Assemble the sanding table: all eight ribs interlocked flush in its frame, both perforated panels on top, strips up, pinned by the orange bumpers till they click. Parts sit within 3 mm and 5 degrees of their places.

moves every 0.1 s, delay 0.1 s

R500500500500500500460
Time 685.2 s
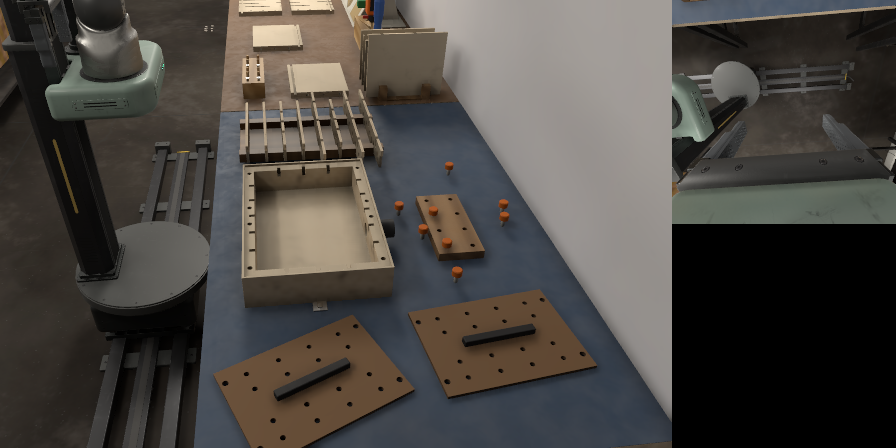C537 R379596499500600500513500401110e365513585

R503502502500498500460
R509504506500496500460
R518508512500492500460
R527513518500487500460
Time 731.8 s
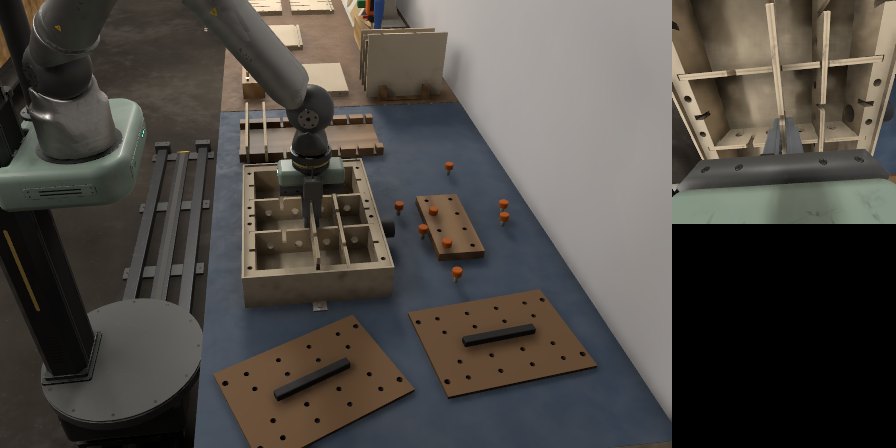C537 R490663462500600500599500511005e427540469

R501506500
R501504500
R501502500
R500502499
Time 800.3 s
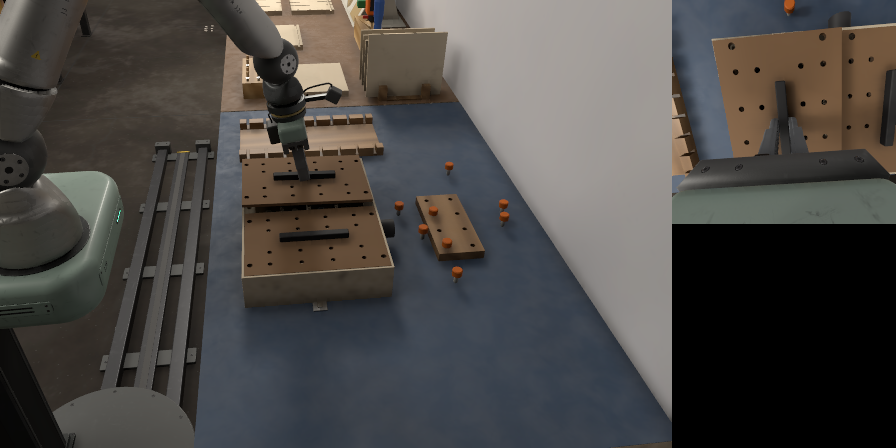C537 R486653488519598499511497401013e424527459

R501507500
R501507500
R500504501
R499501502
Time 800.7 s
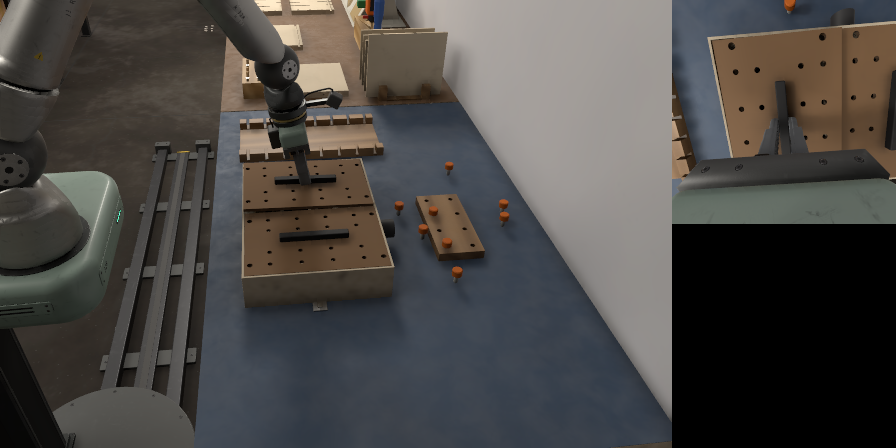C537 R486655488519598499511497401013e426528460

R499500504
R501500503
R503500501
R503500500500500500500
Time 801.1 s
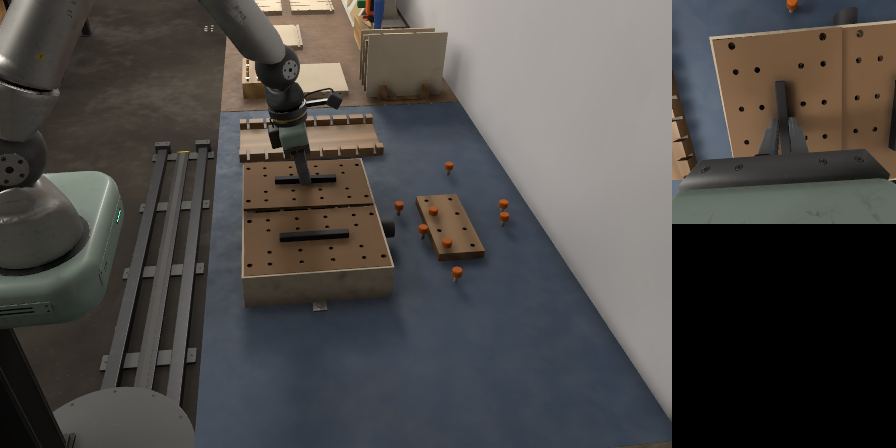C537 R487656490519598499511497401013e426528461

R503500500
R503501500501500499500
R503502500
R503503500502500499500
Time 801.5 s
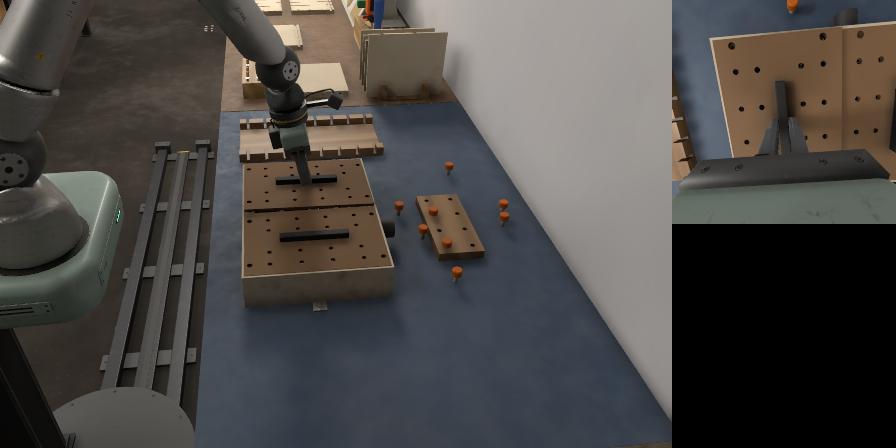C537 R487656490519598500511498401013e426528461

R503503500502500499500
R502503500
R500503500
R500502499500500499500
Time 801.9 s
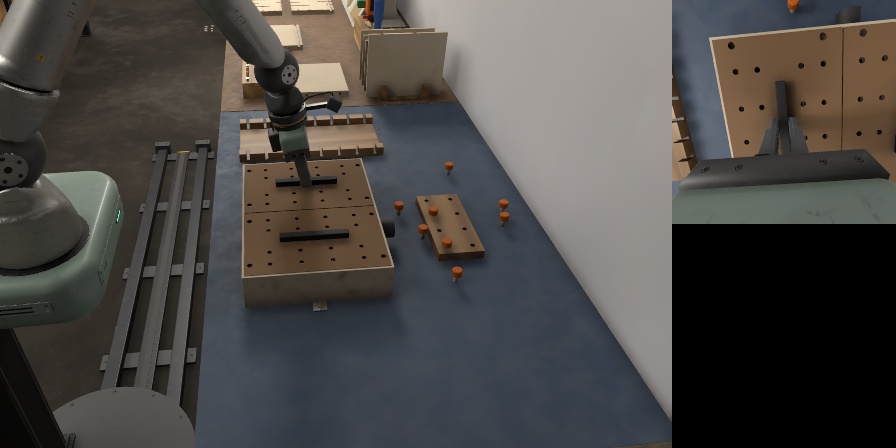C537 R487657490520598502511500401013e427529460

hold
hold
R500502500500500499520
R500500500
R502495499
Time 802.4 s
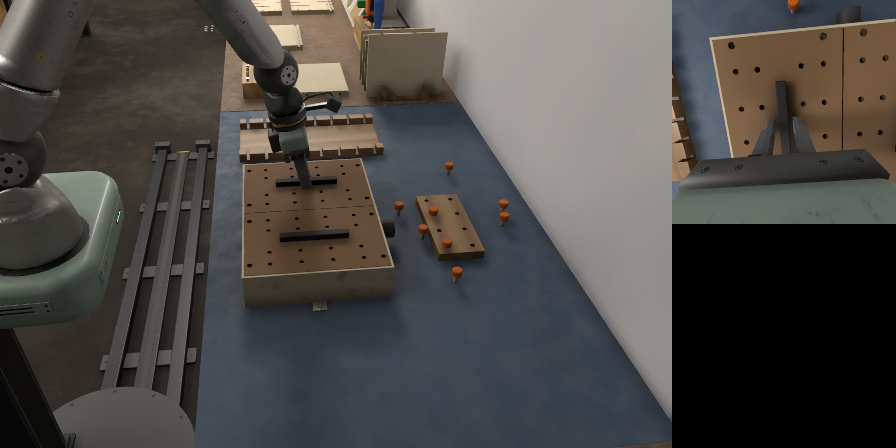C537 R487657490520598502511500401033e427528460

R505488499500500500500
R514485499500500502500
R525485498500500504500
R536491498499500505500
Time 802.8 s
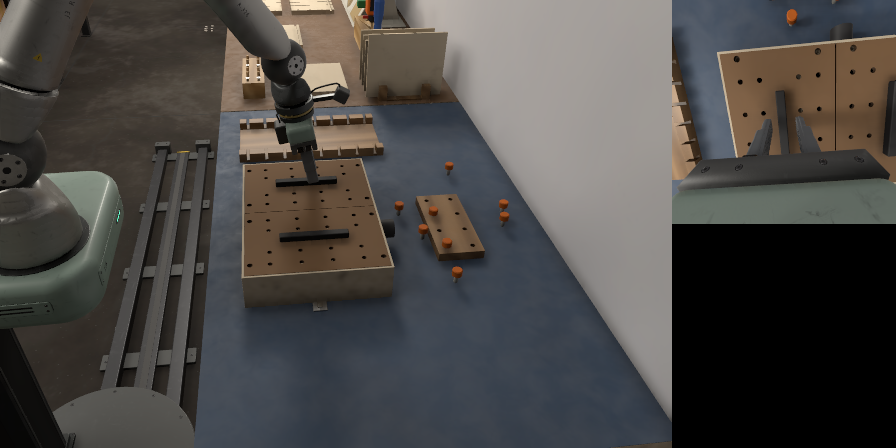C537 R491652489519598502511500401033e427528458

R543498498499500505500
R546502498500500506500
R548502496500501506500e537528494
R547503497499500506500
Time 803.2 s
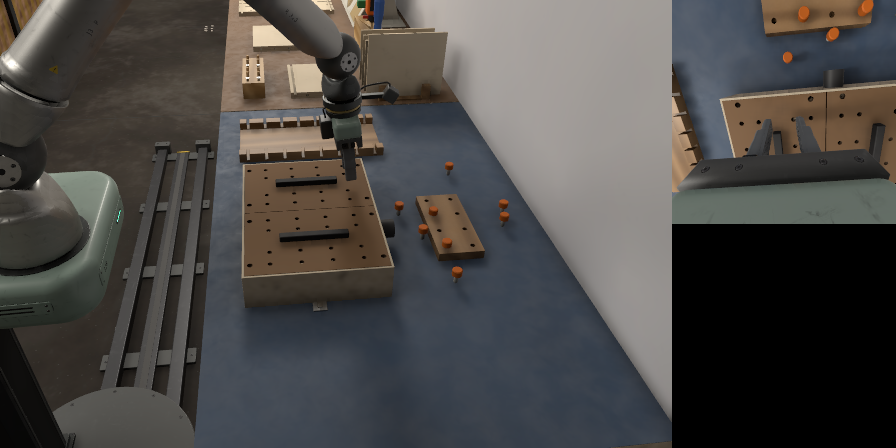C537 R511651488510600501511500401033e439535456

R545505497499500506500
R539510498500500505500
R531516498500500503500
R519522499
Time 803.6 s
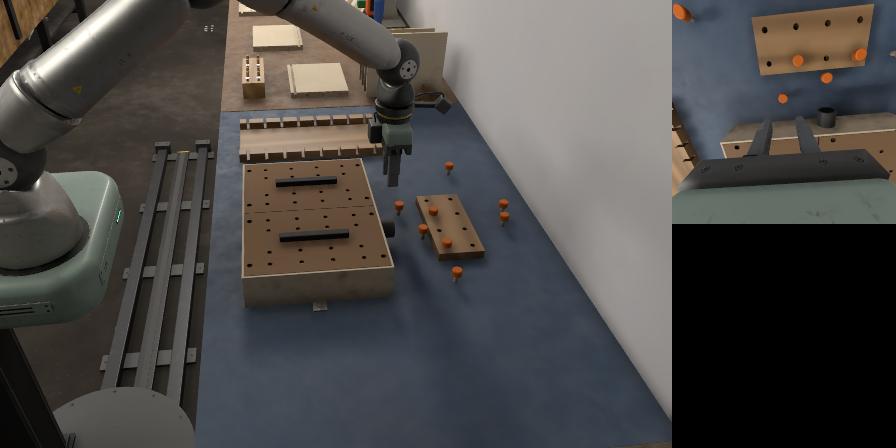C537 R529654486501600500511500401033e454550455

R509524500500500501500
R503519500
R501513500
hold
